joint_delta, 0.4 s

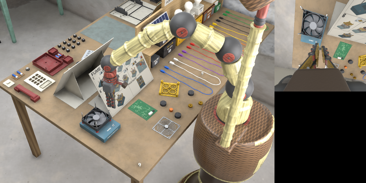R joints -28 23 30 80 0 47 11, 583 294 986, 0 0 -100, 29 -96 0, 10. Torso joints 278. Base. Camera -302 1209 2323, 44 -56 -70, -79 -61 0

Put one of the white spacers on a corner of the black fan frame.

R504532488465498513496490
